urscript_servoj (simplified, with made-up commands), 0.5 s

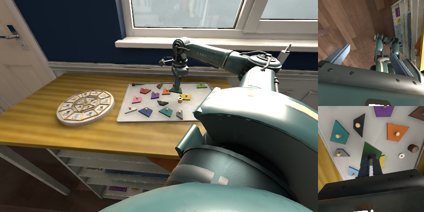R joints 100 92 -96 88 -91 94 -50, 358 -581 97, 0 0 -100, 72 -69 0, 10. L joints 12 139 24 100 -32 108 -154, 277 311 423, 0 0 -100, 0 -100 0, 110. Torso joints 375. Base. Head -52 40. Camera 82 -67 447, 47 -60 -64, -79 -61 0
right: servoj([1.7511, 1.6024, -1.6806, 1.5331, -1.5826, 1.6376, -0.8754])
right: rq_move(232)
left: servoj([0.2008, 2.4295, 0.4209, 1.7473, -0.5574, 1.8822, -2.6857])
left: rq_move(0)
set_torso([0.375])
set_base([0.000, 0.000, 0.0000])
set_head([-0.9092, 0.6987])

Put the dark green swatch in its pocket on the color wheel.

right: servoj([1.7975, 1.2863, -1.7907, 1.5386, -1.5056, 1.5649, -1.1568])
right: rq_move(255)
left: servoj([0.2028, 2.4331, 0.4169, 1.7461, -0.5548, 1.8811, -2.6892])
set_base([0.000, 0.000, -0.0002])
